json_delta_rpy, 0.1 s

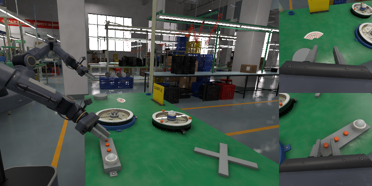R 696 -382 44, 80 -22 -56, -27 -96 0, 27. L 520 285 204, 80 -11 -59, -14 -99 -1, 45. Base. Camera 779 -1024 385, 9 97 -22, 100 -9 3

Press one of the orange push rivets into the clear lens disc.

{}
